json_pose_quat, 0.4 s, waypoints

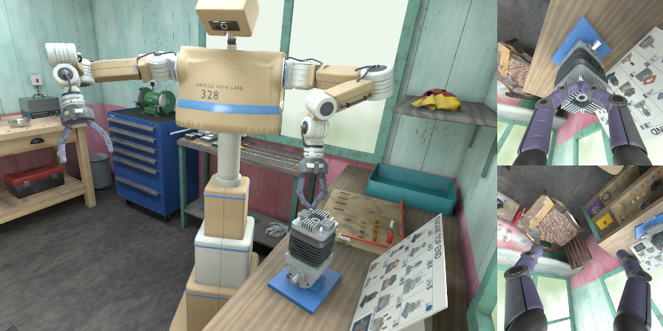R 405 -372 1212, 30 33 -89, -35 91 22, 120, tips 0 -68 146, 0 68 147. L 375 321 1099, 27 5 -96, -19 98 0, 0, tips 0 8 146, 0 -8 146. Base. Camera 1174 189 1519, -93 -8 -36, -11 99 6
{"right": {"position": [0.405, -0.372, 1.212], "rotation": [0.182, -0.158, 0.960, 0.144], "gripper": 0.120, "thumb": [0.000, -0.068, 0.146], "index": [0.000, 0.068, 0.147]}, "left": {"position": [0.375, 0.321, 1.099], "rotation": [0.138, -0.092, 0.986, 0.015], "gripper": 0.000, "thumb": [0.000, 0.008, 0.146], "index": [0.000, -0.008, 0.146]}, "base": [0.000, 0.000, 0.000]}

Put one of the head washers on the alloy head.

{"right": {"position": [0.404, -0.372, 1.212], "index": [0.000, 0.067, 0.147]}, "left": {"position": [0.375, 0.321, 1.095], "thumb": [0.000, 0.004, 0.143], "index": [0.000, -0.001, 0.143]}}
